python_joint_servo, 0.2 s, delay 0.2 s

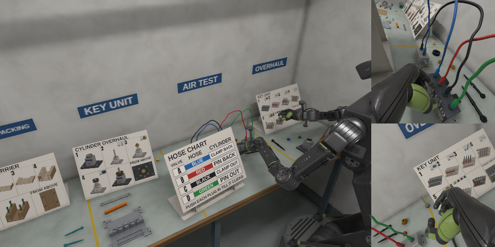R joints 42 27 -67 120 -12 -87 142, 516 -37 205, 65 57 -50, 65 -76 -2, 12, tips 17 28 107, 17 66 108, 6 44 74, -10 40 66, -21 39 60. L joints 23 38 -35 94 -12 -63 135, 602 326 84, 75 -22 -62, -28 -96 0, 10, tips 16 -28 124, 16 -62 124, 6 -43 74, -10 -40 66, -21 -39 59. Torso joints 472. Base. Camera -249 1278 1055, 69 -50 -52, -61 -79 -5
right.servo_j([0.737, 0.479, -1.174, 2.103, -0.210, -1.516, 2.486])
right.gripper.move(0.012)
right.move_thumb(0.017, 0.028, 0.107)
right.move_index(0.017, 0.066, 0.108)
right.move_middle(0.006, 0.044, 0.074)
right.move_ring(-0.010, 0.040, 0.066)
right.move_little(-0.021, 0.039, 0.060)
left.servo_j([0.395, 0.659, -0.616, 1.639, -0.209, -1.105, 2.362])
left.gripper.move(0.010)
left.move_thumb(0.016, -0.028, 0.124)
left.move_index(0.016, -0.062, 0.124)
left.move_middle(0.006, -0.043, 0.074)
left.move_ring(-0.010, -0.040, 0.066)
left.move_little(-0.021, -0.039, 0.059)
torso.move(0.472)
base.move(0.000, 0.000, 0.000)

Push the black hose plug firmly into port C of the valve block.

right.move_thumb(0.018, 0.028, 0.107)
right.move_index(0.018, 0.066, 0.108)
right.move_ring(-0.010, 0.040, 0.065)
left.servo_j([0.451, 0.604, -0.625, 1.543, -0.217, -1.074, 2.342])
left.gripper.move(0.000)
left.move_thumb(0.016, -0.038, 0.122)
left.move_index(0.017, -0.055, 0.123)
left.move_middle(0.006, -0.043, 0.072)
left.move_ring(-0.010, -0.041, 0.065)
left.move_little(-0.021, -0.039, 0.058)
base.move(0.000, 0.000, -0.001)
